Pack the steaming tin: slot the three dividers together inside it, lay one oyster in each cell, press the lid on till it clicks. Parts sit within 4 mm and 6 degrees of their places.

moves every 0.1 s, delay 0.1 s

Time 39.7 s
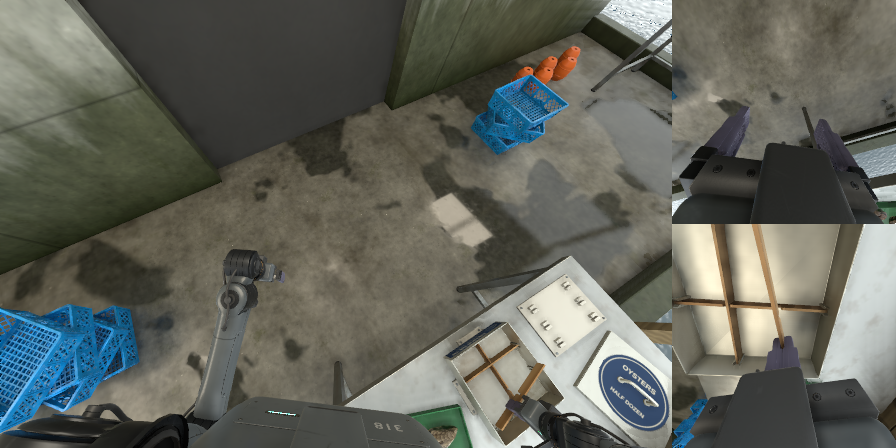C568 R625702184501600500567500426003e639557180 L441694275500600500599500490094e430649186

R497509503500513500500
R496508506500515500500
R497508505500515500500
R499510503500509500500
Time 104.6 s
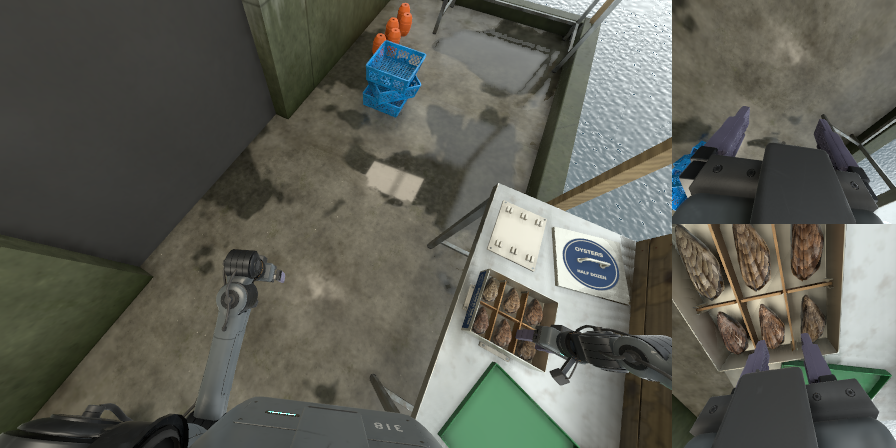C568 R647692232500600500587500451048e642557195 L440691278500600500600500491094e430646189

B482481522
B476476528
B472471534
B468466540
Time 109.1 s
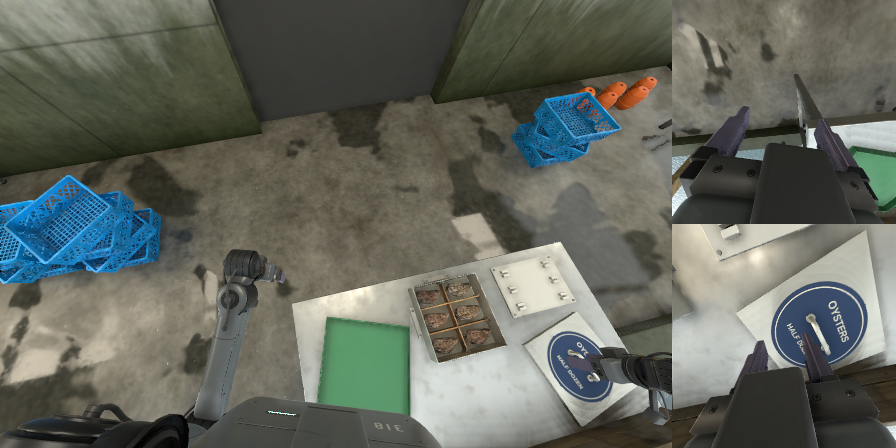C569 R684694216500600500599500515051e643563194 L442693277500600500600500490094e431648187

R531499488500484499500
R526502490500486499500
R520505493500489500500
R510508496500494500500
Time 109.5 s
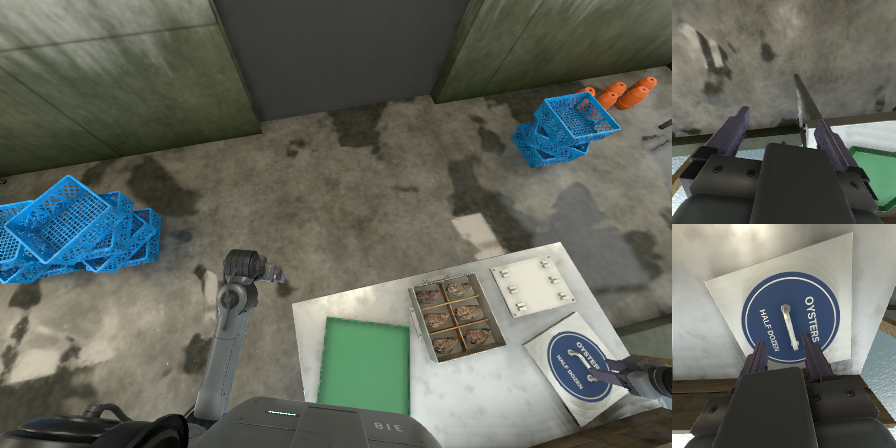C569 R697694211500600500592500538051e642571194 L442694277500600500600500490094e431648187

R503509499
hold
R500502500
hold
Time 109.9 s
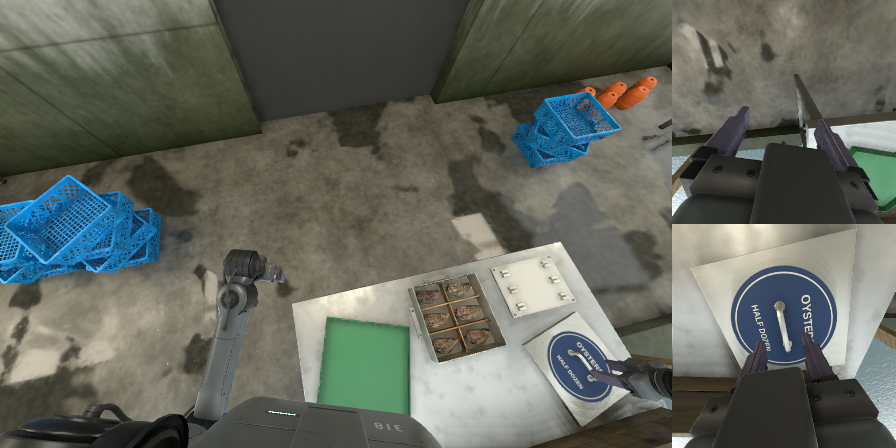C569 R700698210500600500590500543051e642577195 L442693277500600500600500490094e431648187

hold
hold
R501510500500500500481
R502521499
R499527500
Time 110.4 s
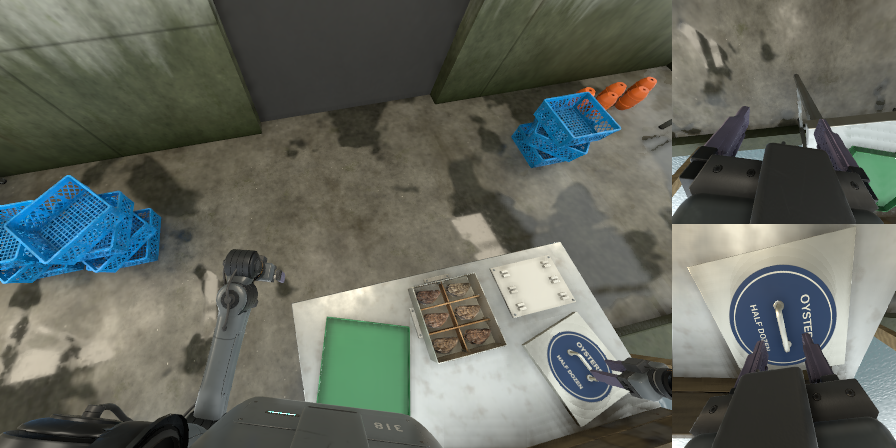C569 R700701210500600500590500543051e641584196 L442694277500600500600500490094e431648187

R499526500
R500523500
R501519501
R501511501
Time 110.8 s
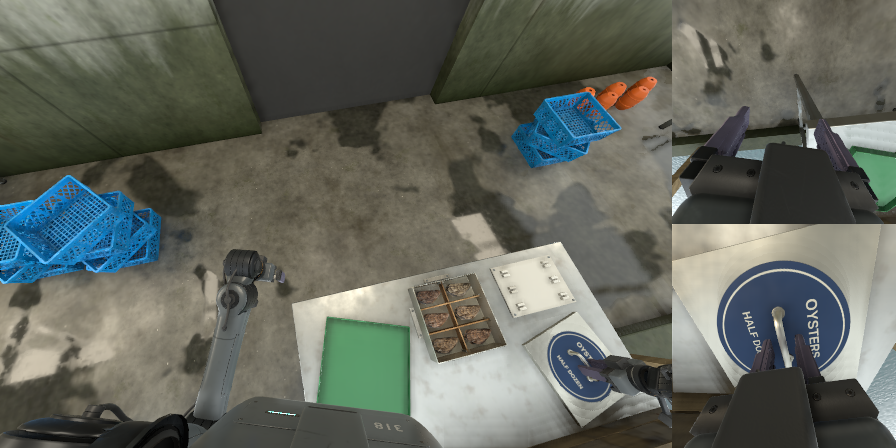C569 R700710209500600500590500543032e638595199 L442693277500600500600500490094e431648187

hold
R501499499
R500499499500499500469
hold
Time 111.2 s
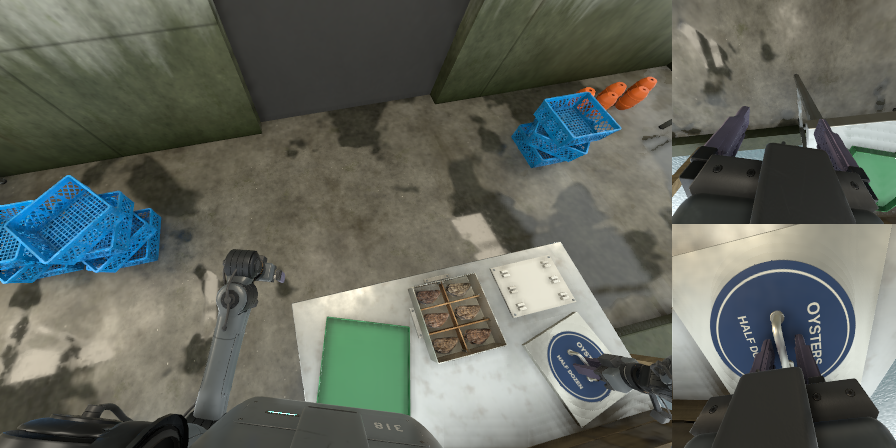C569 R700713210500600500590500543032e636599202 L442694277500600500600500490094e431648187

hold
hold
hold
hold
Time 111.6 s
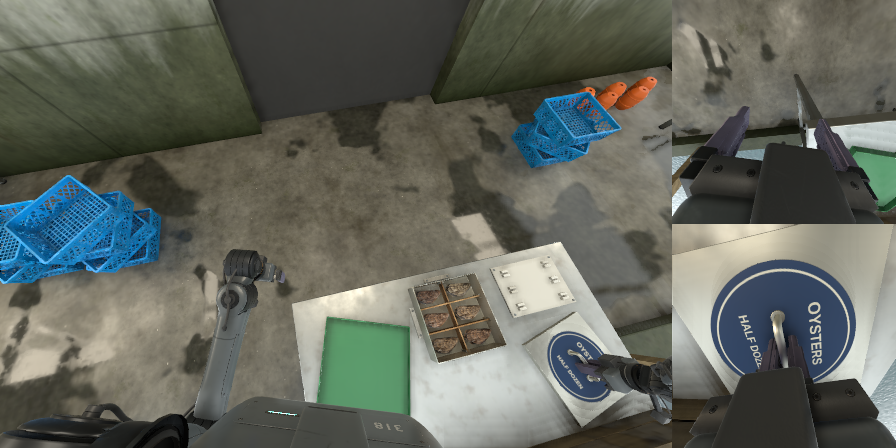C569 R700713210500600500590500544011e636599201 L442694277500600500600500490094e431648187

hold
hold
R499489500
R500474500
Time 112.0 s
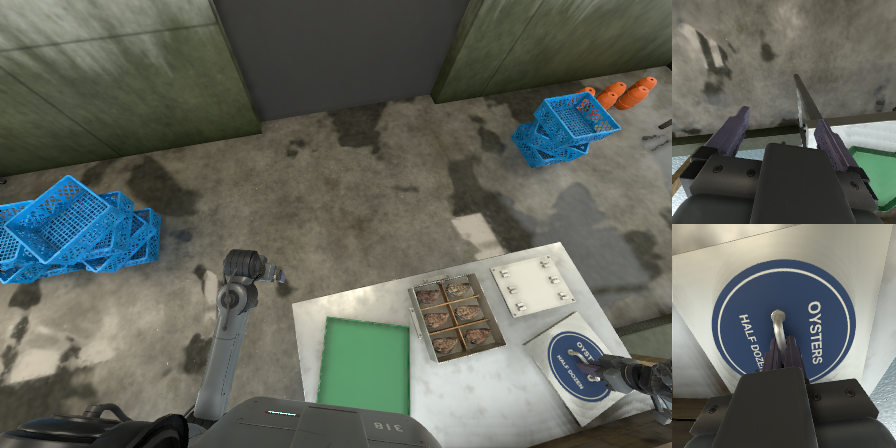C569 R700713210500600500590500544009e636599201 L442694277500600500600500490094e431648187

R503458499
R498452502500499500500
R481462509500493500500
R463479515500486501500
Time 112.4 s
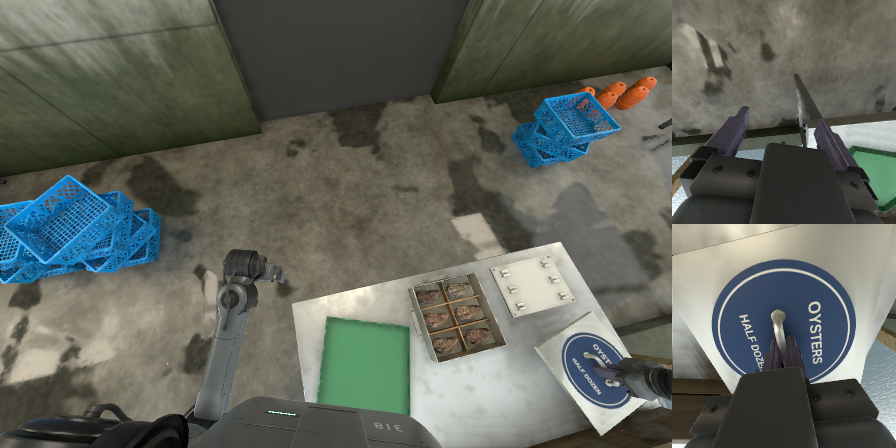C569 R700697210501600500590500545009e642577194 L442694277500600500600500490094e431648187

R453492517500483501500
R453498518500482501500
R454500518500482501500e498482500
R453500518500482500500
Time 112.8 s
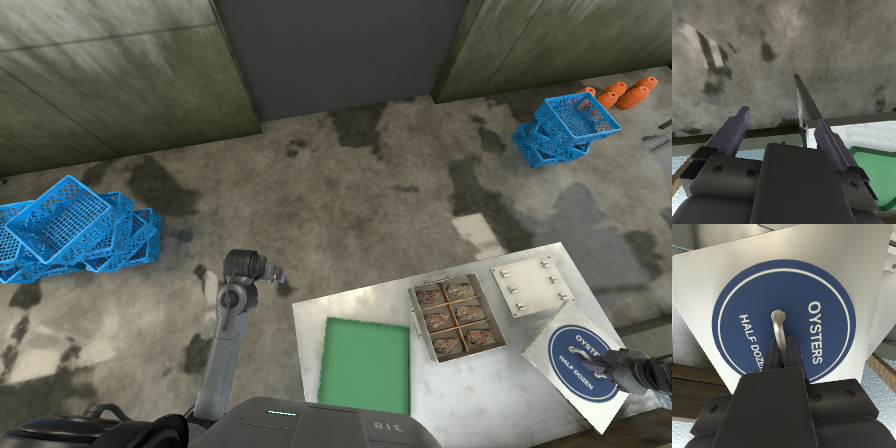C569 R682692217500600500576500565009e642558197 L442693277500600500600500490094e431648187

R453499518500482500500
R453500518500482501500
R454500518500482501500
R454500518500482501500
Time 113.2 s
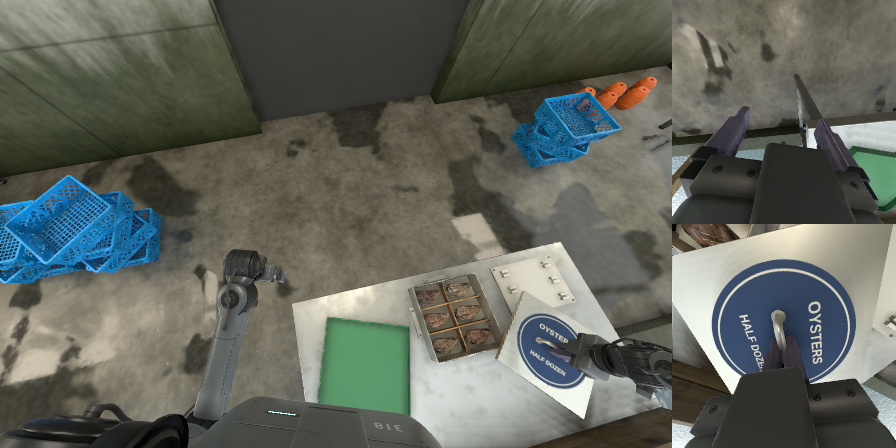C569 R661692225501600500555500583009e642554198 L442694277500600500600500490094e431648187

R454499518500482500500
R453499518500482500500
R453500519500482501500
R454500519500482501500
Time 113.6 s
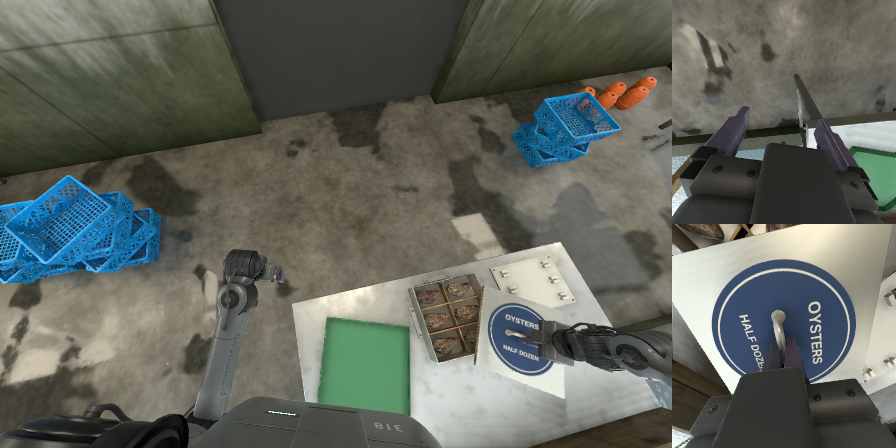C569 R640692233501600500530500595009e642555198 L442694277500600500600500490094e431648187

R454500518500482500500
R453500518500482500500
R453500518500482501500
R456500518500483501500
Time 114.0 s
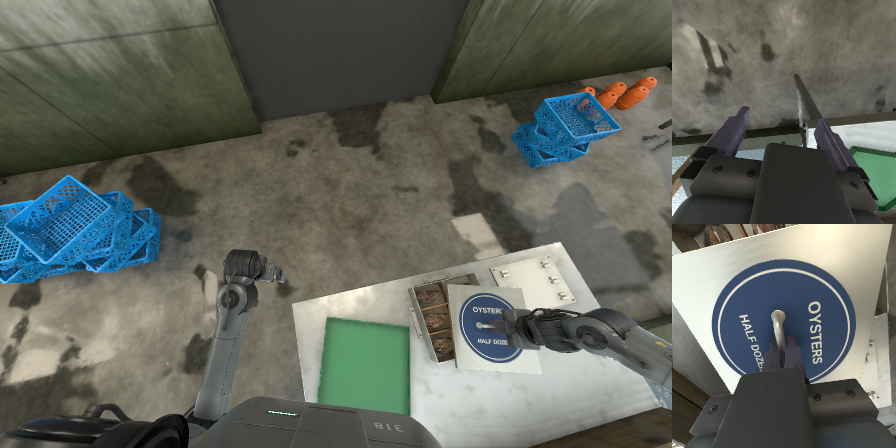C569 R619692241500600500502500600009e643566197 L442694277500600500600500490094e431648187

R464502515500486500500
R473504511501489500500
R485507506
R495509501500498500500
